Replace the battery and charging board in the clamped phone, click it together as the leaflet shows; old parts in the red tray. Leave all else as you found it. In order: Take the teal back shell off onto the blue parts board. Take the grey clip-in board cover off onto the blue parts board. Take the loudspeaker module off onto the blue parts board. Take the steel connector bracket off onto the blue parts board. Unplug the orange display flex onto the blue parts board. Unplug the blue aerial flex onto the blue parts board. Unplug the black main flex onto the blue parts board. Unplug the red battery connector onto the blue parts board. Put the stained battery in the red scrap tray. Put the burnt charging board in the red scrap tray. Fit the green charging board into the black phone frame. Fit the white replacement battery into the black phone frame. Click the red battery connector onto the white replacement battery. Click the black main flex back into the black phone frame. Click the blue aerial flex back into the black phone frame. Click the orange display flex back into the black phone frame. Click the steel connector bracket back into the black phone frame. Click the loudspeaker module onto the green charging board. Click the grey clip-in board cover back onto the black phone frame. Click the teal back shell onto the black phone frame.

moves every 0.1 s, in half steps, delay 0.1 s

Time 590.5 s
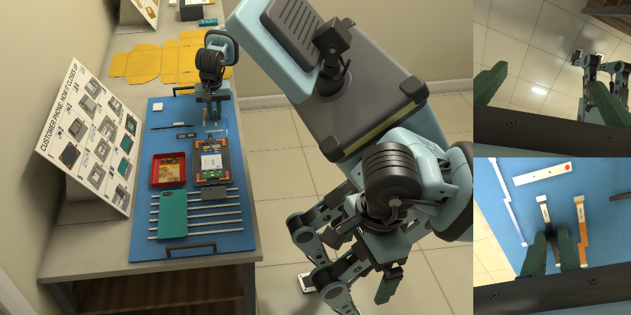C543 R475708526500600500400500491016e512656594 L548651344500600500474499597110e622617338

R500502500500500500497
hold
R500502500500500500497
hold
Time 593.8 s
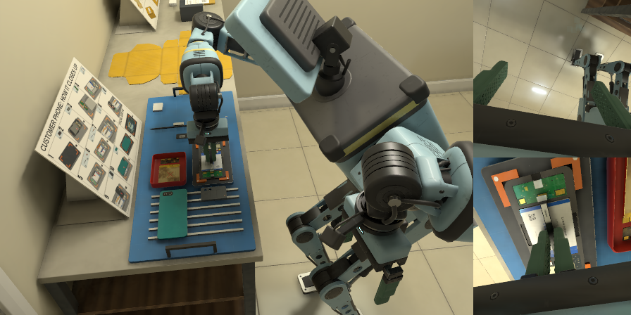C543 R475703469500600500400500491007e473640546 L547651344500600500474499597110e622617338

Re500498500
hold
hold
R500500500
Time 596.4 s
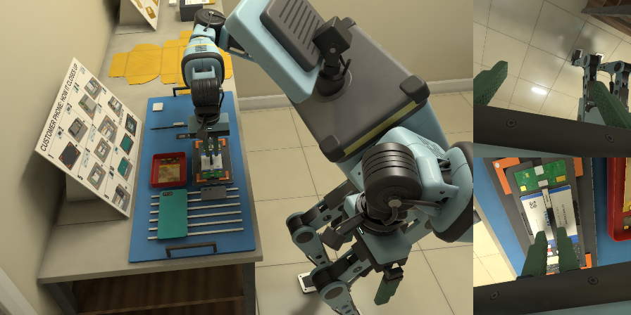C543 R476699473500600500400500491014e475639551 L547651344500600501474499597110e622617338

R522494600e556512599
R522496600
R524500599
R524502597
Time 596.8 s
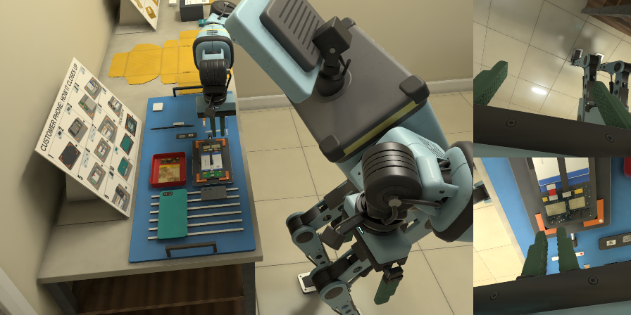C543 R480698495499600499400499491014e487641572 L547651344500600501474499597110e622617338

R520508586
R515510571
R509510547
R507510527
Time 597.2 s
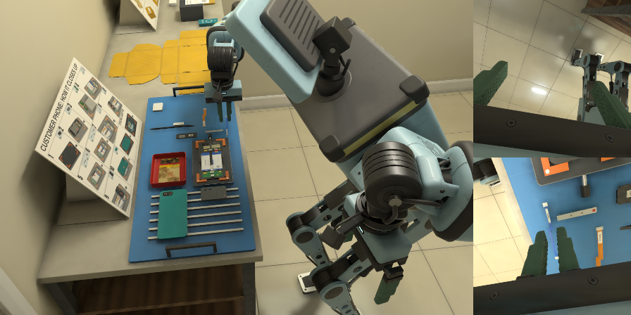C543 R484699513499600499400499491014e503650588 L548651345500600501474499597110e622617338

R504508513
hold
hold
hold
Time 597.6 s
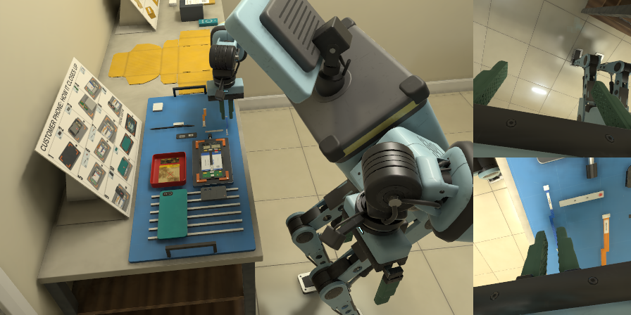C543 R486701517500600500400500491014e507652591 L547651344500600500474499597110e622617338

R498516501499500498500
R498532501
R498532501
R500524500
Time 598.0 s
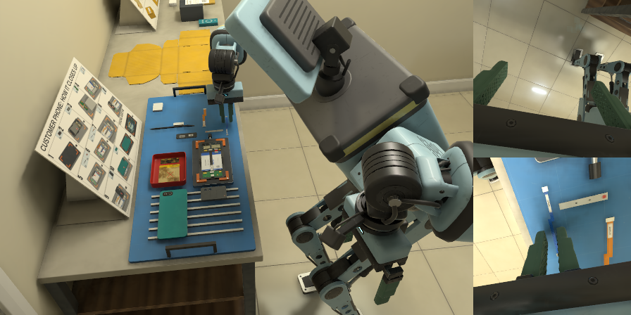C543 R485705517501600500400501491014e507653591 L547651344500600500474499597110e622617338

R500518500
R500512500
hold
hold
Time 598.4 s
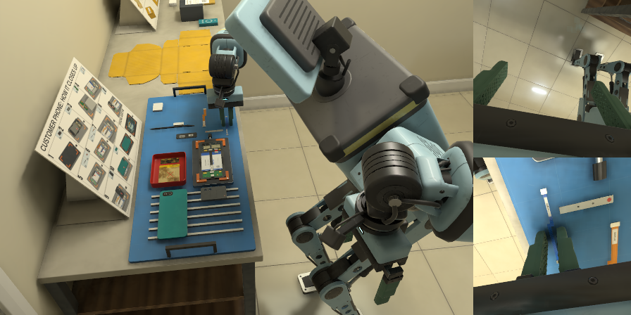C543 R485708517500600500400500491014e507654592 L548651344500600500474499597110e622617338

R500502500500500500486
hold
hold
hold
hold
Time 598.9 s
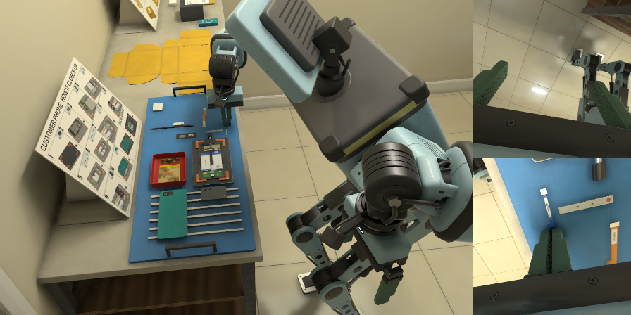C543 R485708517500600500400500491003e507654592 L547651344500600500474499597110e622617338

R502492499
R502482499
R500470500
R499464496e496484495
R498468480e480472485
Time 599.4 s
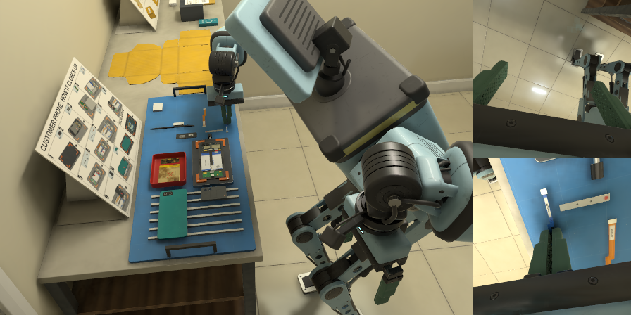C543 R485704517500600499400500491003e507653591 L547651344500600500474499597110e622617338

R496476457
R493482433
R490488413
R491494402
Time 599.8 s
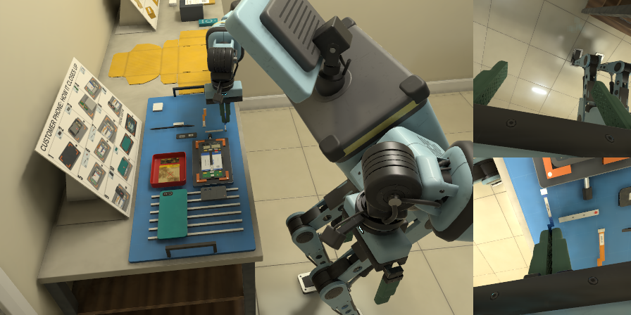C543 R484699508500600500400500491003e498646584 L548651344500600500474500597110e622617338

R493498401e428466410
R491500404e440466406
R490500406
R492504418
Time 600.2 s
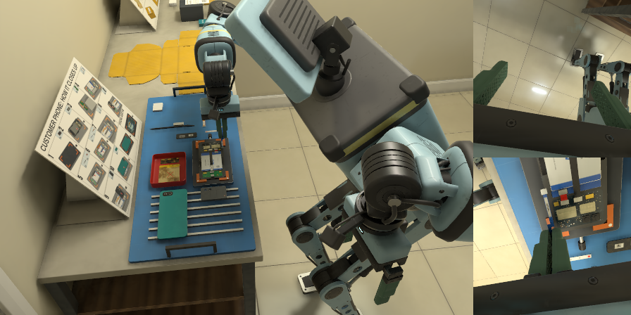C543 R483698487501600500400501491003e482639564 L547651344500600500474500597110e622616338

R495506434
R496506455
R497506472
R498504488
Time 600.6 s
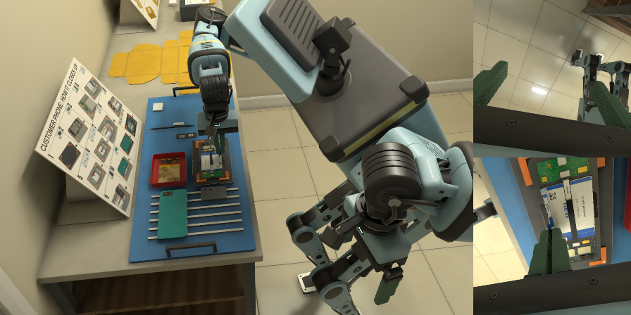C543 R481699472501600500400501491003e475637549 L547651344500600500474500597110e622617338

hold
hold
R500510500
R502518499503500501500
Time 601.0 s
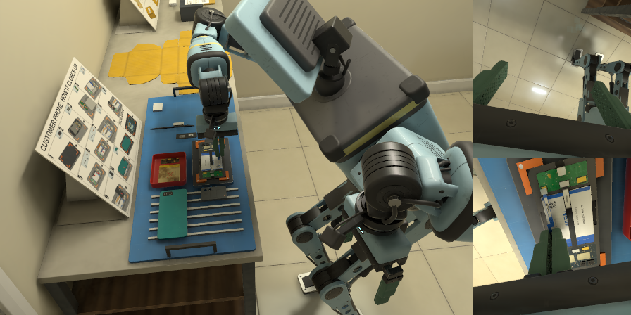C543 R481699471500600499400500491003e474637548 L547651344500600500474500597110e622617338

R502518499
R500512500
R499508503
R499506503500500500510
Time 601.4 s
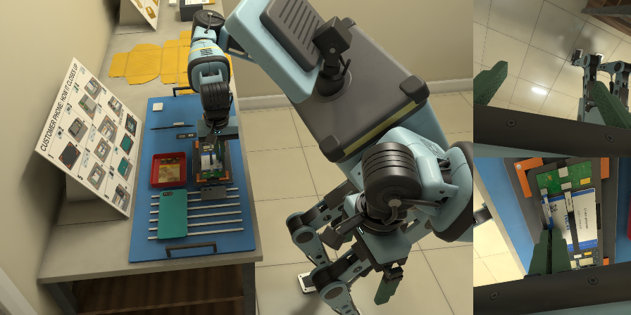C543 R481703471500600501400500491003e474639547 L547651344500600500474499597110e622617338

hold
hold
hold
R499500498
R499494496
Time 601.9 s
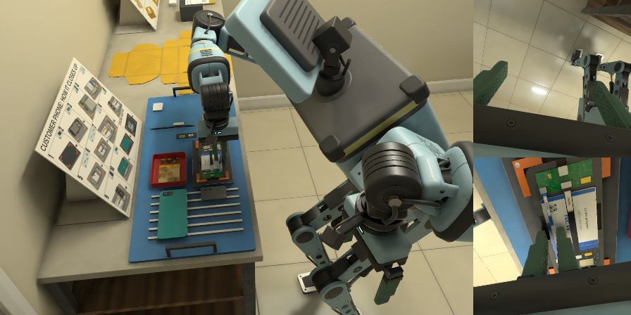C543 R481703471500600501400500491013e474639547 L547651344500600500474499597110e622617338

R498490494
R499492496
hold
hold
